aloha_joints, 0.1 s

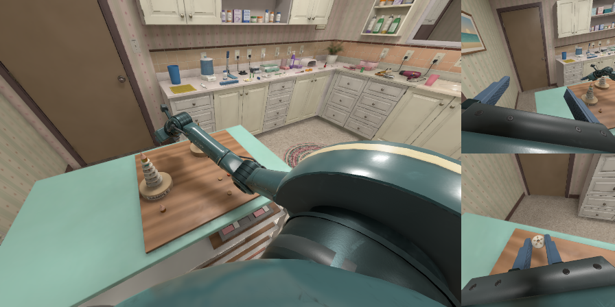R joints 47 16 -18 69 -152 57 -3, 727 -225 973, 78 19 -59, 23 -97 0, 26. L joints -3 58 69 136 -84 72 -14, 338 367 1315, 93 -35 -7, -35 -86 -38, 110. Torso joints 423. Base. Head -43 40. Camera 91 -58 1361, 56 -52 -64, -68 -73 0
[-0.047, 1.015, 1.202, 2.371, -1.468, 1.261, -0.236, 1.00, 0.816, 0.286, -0.318, 1.204, -2.644, 0.996, -0.050, 0.23, 0.423, 0.000, 0.000, 0.000, -0.752, 0.698]

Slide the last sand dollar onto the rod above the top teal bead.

[-0.048, 1.010, 1.202, 2.374, -1.469, 1.261, -0.238, 1.00, 0.761, 0.371, -0.268, 1.382, -2.619, 1.112, -0.013, 0.21, 0.425, 0.000, 0.000, 0.000, -0.752, 0.698]
